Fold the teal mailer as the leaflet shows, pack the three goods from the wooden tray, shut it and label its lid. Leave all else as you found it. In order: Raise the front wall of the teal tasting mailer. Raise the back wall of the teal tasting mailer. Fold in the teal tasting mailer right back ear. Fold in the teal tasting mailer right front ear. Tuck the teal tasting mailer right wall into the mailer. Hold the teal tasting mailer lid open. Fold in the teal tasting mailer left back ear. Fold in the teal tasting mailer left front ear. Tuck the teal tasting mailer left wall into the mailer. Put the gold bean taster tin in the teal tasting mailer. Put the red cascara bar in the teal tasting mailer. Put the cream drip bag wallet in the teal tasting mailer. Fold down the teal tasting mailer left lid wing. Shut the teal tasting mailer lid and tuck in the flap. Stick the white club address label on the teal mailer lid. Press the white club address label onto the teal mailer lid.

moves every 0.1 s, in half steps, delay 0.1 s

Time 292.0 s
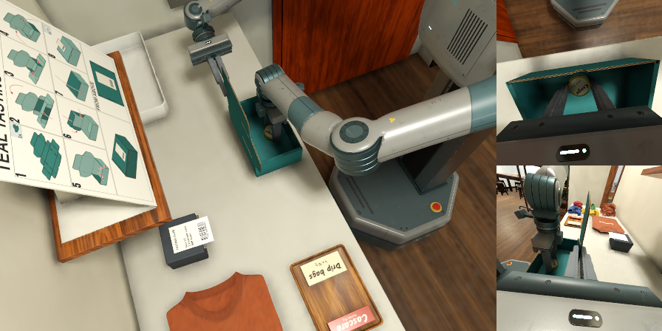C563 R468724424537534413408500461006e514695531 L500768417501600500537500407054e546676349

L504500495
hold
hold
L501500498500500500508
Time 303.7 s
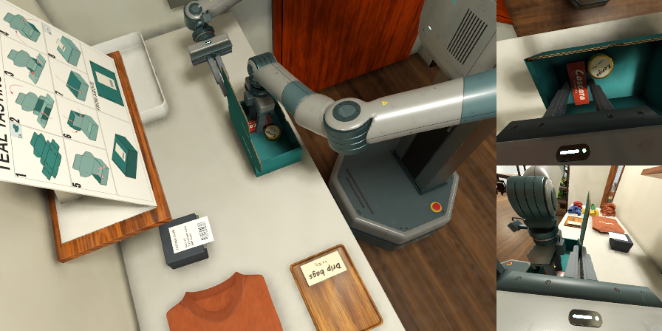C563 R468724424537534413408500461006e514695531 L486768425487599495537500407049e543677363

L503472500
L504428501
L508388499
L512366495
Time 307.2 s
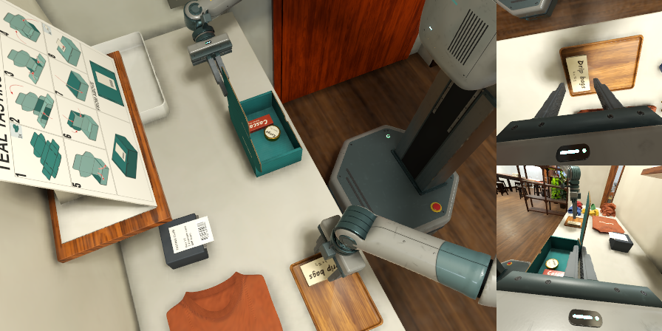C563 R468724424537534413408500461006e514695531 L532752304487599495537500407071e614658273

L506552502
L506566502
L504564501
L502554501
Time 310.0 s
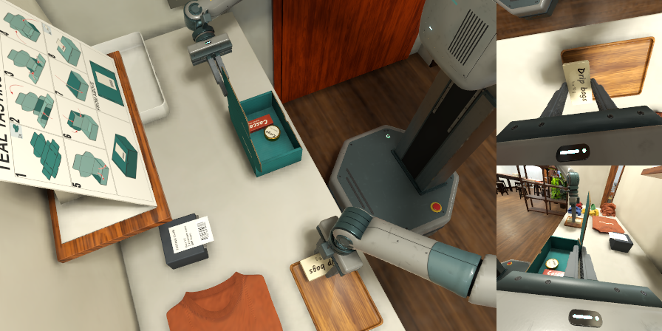C563 R468724425537534413408499461006e514695531 L532758308487599495538500407057e612663274

L461444671
L457452691
L455454700e351488588
L453456701
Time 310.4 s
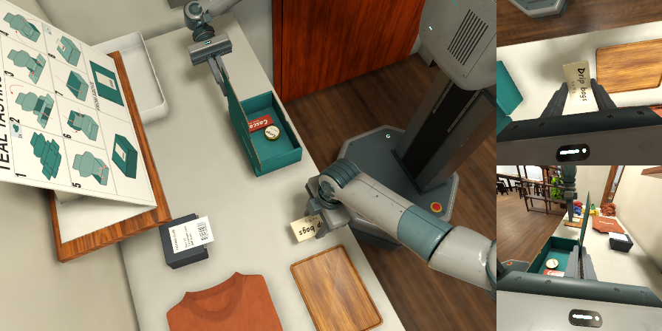C563 R468724424537534413408500461006e514695531 L525749334487599495538500407057e597659281

L451458702500500500500
L441468698
L429478693
L416488690
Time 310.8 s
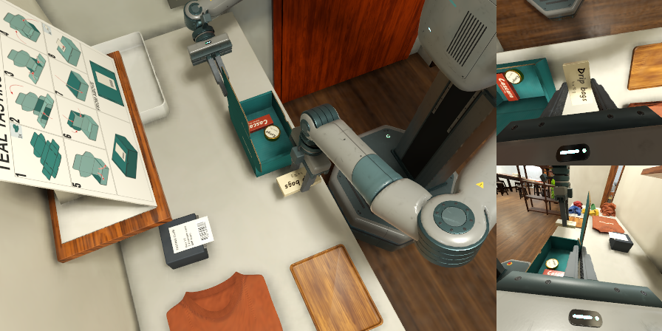C563 R468724424537534413408500461006e514695531 L516743365488599494538499408057e574657297

L410496682
L416518653
L430542617
L451574568
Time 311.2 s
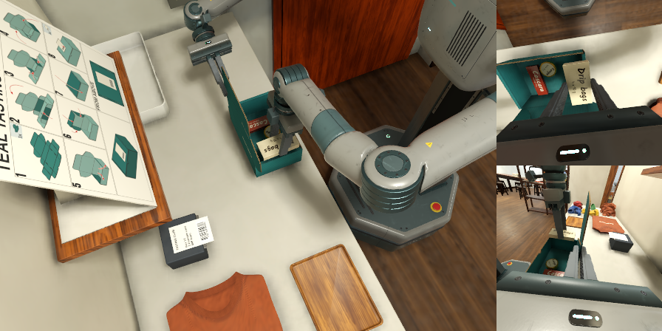C563 R468724425537534413408500461006e514695531 L504743390488599494538499408057e554659322

L466596529
L480602504
L488594495
L495578496
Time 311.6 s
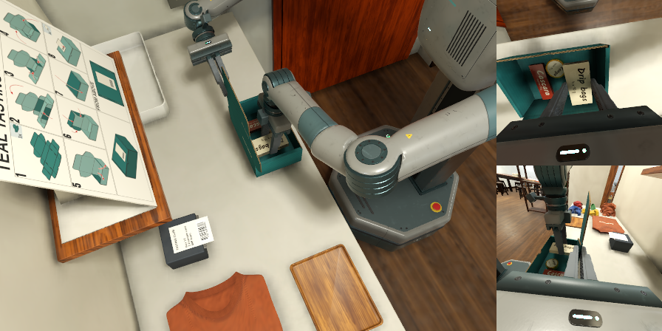C563 R468724424537534413408500461006e514695531 L497758399488599494538499408057e549668333

L500564497
L501540498
L503522497
hold
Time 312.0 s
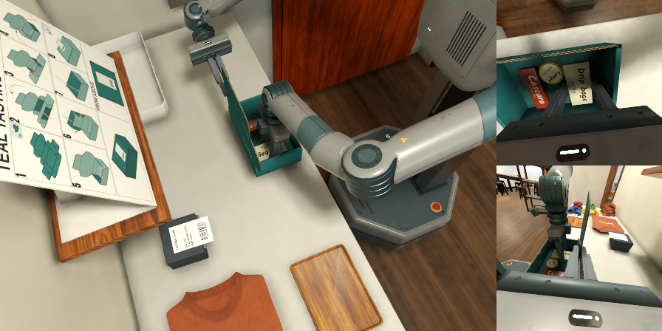C563 R468724424537534413408500461006e514695531 L496767399488599495538500407057e550675335

hold
hold
L501500498500500500509
hold
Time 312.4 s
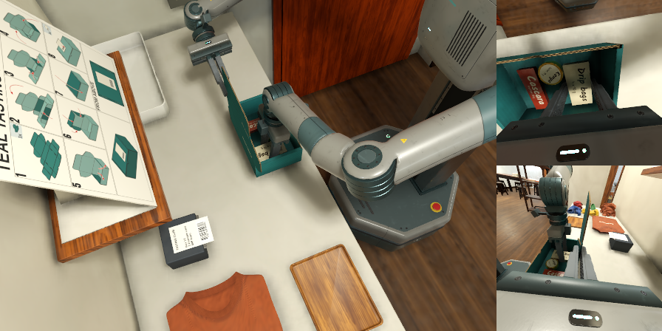C563 R468724424537534413408500461006e514695531 L496768399488599495538500407057e550676335

hold
hold
L504474501
L510430504
L516390503
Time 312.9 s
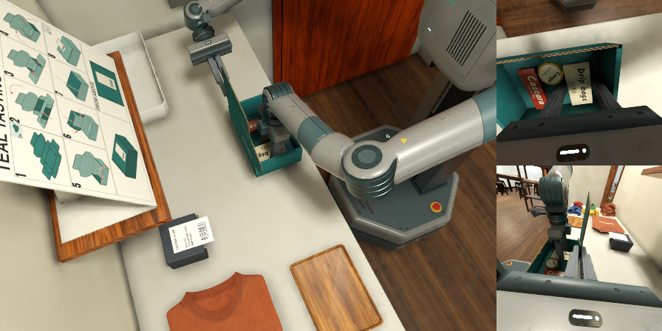C563 R468724424537534413408500461006e514695531 L496767399488599495538500407066e550676335

L518366500
L521370479506500500483
L520390441516502500500
L522412399525502498475
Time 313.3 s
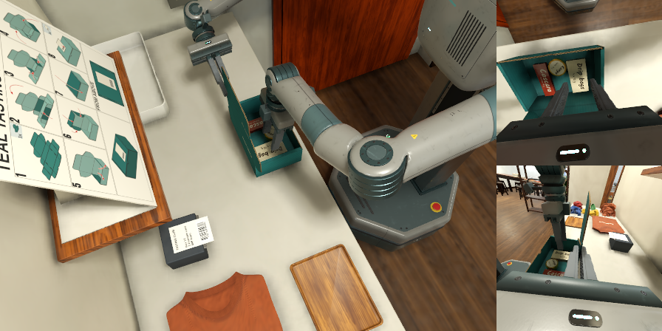C563 R468724425537533413408500461006e514695531 L498750399487599495538500407055e550664331

L521430370533502499500
L523438353538502499481
L523442347540502500500
L510448352537502500489
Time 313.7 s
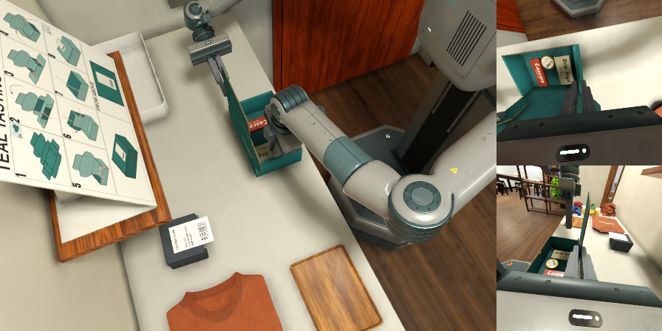C563 R468724424537534413408500461006e514695531 L502736378487598514537517409011e564660308

L484456364531502501500
L443468392524502500500
L403480423
L387492480
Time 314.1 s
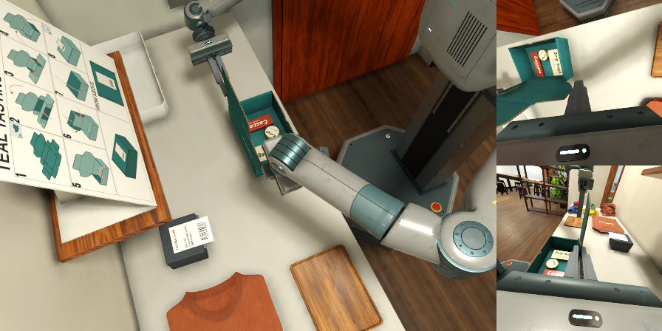C563 R468724425537534413408499461006e514695531 L498729357487594530536533412000e579662292

L397496548
L443500589e428498573
L507498592e469494532
L554498574e503494497
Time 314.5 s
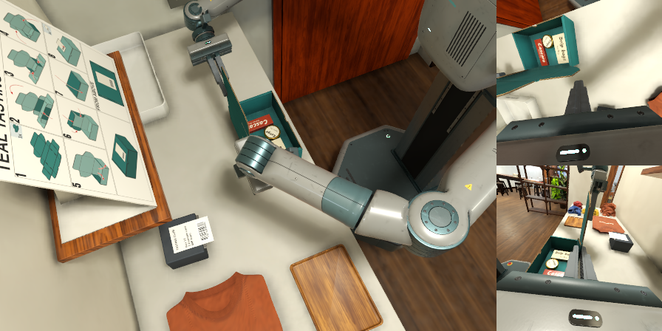C563 R468724424537533413408500461006e514695531 L484729363488594532535534413000e569663302

L575498560e515494483
L569498558e509498489
L553498567
L533498572
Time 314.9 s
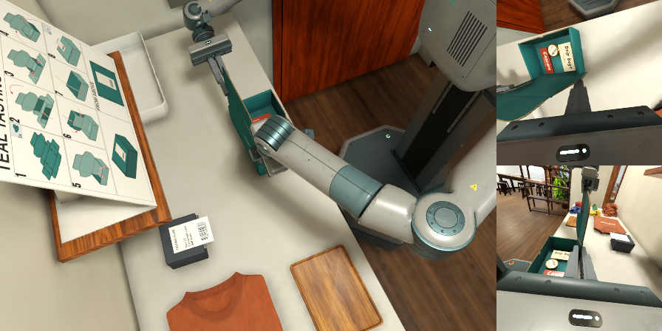C563 R468724425539534414409500459006e513695530 L494729372487594531536533413000e571661301

R498504499502506501500 L517498568
R507506501498506511500 L515504556
R523510507491506529500 L524514542
R542518513482506548500 L536526532
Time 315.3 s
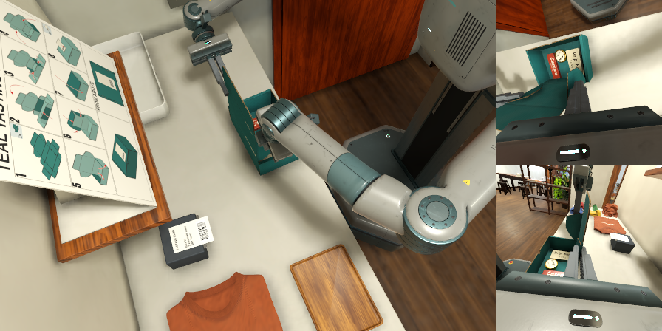C563 R469724425538534414409497459006e513695530 L496729382487594531536533413000e568661303

R558526519476506564500 L547540528
R565536523471506576500 L550552525
R570546524470506580500 L545562521
R564552521472504577500 L549532508
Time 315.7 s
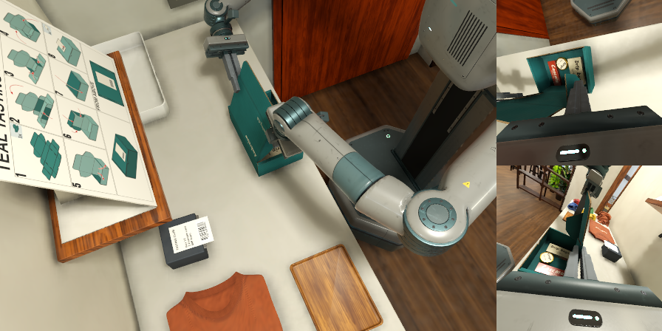C563 R476726428527532409414467462006e523699543 L502733386487594531536534413000e569664303

R554552521476504567500 L556472485
R542548516481502555500 L561412476
R532542512486502543500 L561372482e532420461
R522532509492500530500e533524511 L553368512e509418487
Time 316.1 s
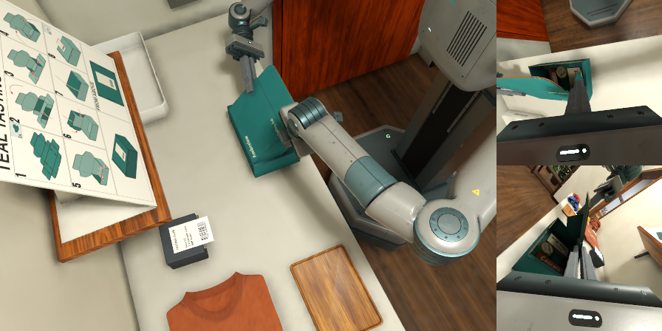C563 R485733431513524404436428473006e537707554 L512731385487594531536534413000e573664298

R513522506495500517500e517510505 L534380549497500497500
Re506498500 L508412587493500496500
L483452616488500495500
L462484637487500494500
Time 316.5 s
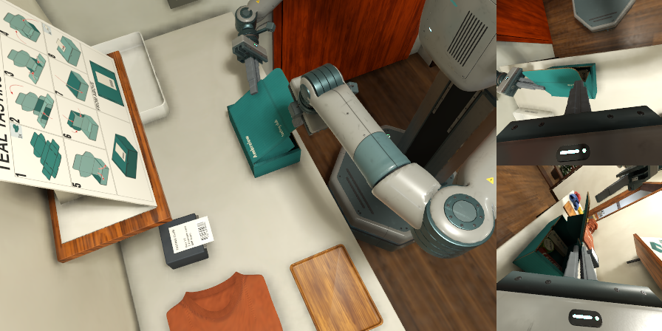C563 R488736432511521403444420476006e541710556 L516713393488595529536532412000e572651299

L451504646484500494500
L446514649483500493500
L445518651483500493500
L454516625486500495500
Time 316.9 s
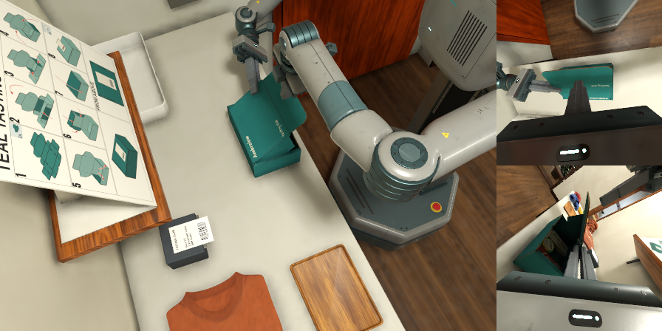C563 R488736432511521403445420476006e541710556 L508713415492597521537522410000e554647322

L471508581
hold
hold
hold
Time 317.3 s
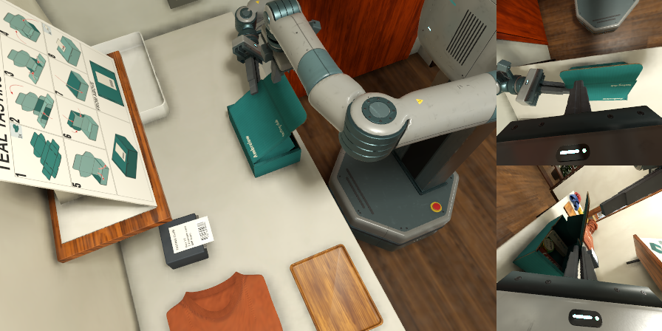C563 R488736432511521403445420476006e541710555 L503715429494599516537517409000e546646342

hold
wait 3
L503500497
hold
hold
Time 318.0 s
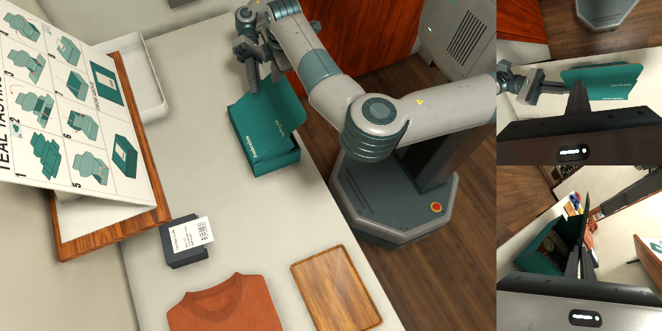C563 R488736432511521403445420476006e541710556 L503715429494599516537517409000e546646342

hold
L501526498
L506554500e497526503
L517572505e496540505
L530572511e497538503
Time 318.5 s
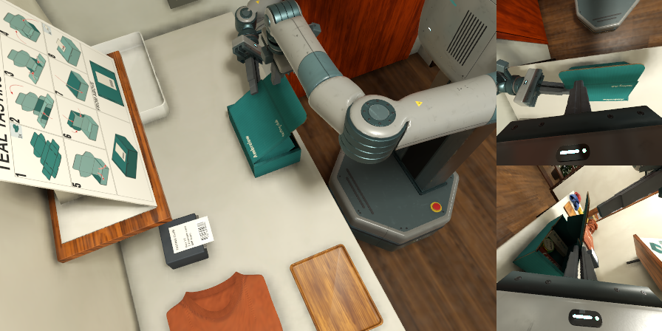C563 R488736432511521403445420476006e541710555 L503718429494599516537517409000e545648342

L536566513
L533566511
L516564503
L498560496
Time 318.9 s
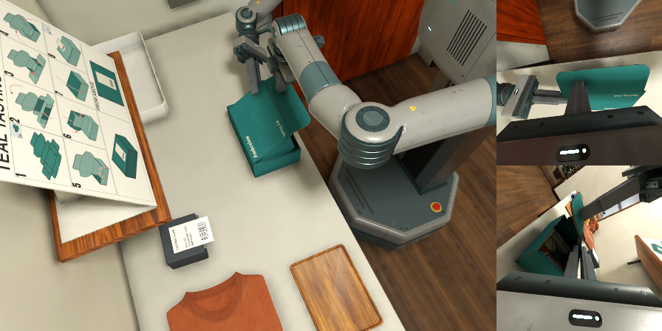C563 R488737432512522403446420475006e542710556 L507729430493598516537517409000e545653342

R496492499500504494500 L481550488
L472544483
R503492500496502499500 L474536485
R511502502492500506500 L482532490
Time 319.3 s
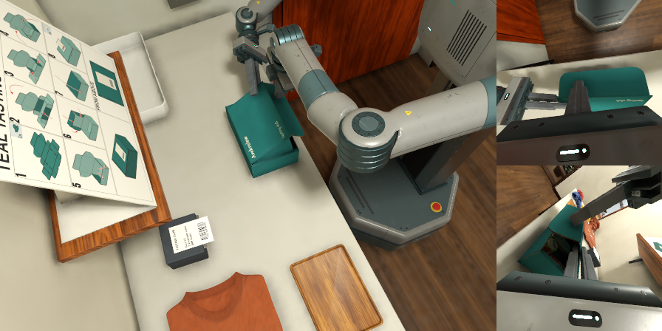C563 R487738432510524403445420475007e541709556 L505736429493598516537518409000e545658342

R520520504491498516500 L491528495
R523528507489498525500 L501528498
R526534507488496529500 L509530502
R526536507489496530500 L513530503
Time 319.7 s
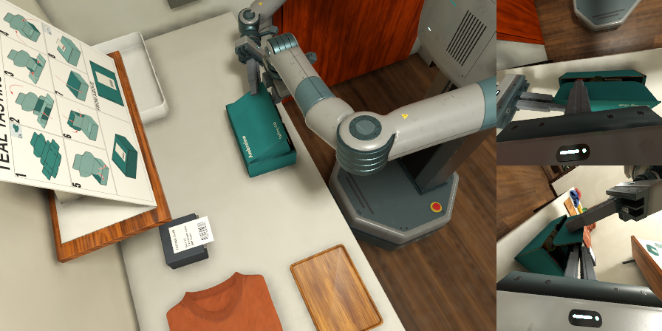C563 R488738433507519402452415480006e545712556 L503741429494599516537517409000e545662343

R522534506491496529500 L516526503
R519532506492498525500e534548482 L517522505
R516524503494498516500
L507506501
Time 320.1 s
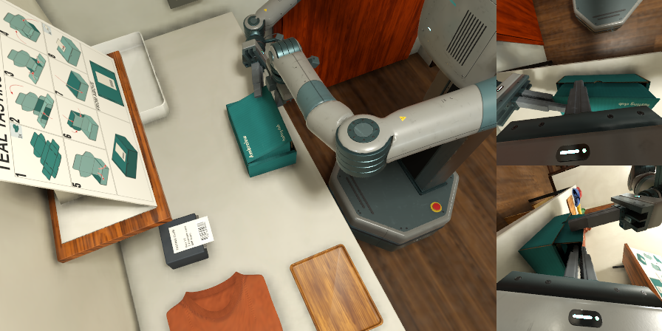C563 R490743433505514401467407486006e551719555 L506746430494599516537517409000e545664343

hold
hold
L503498500
hold
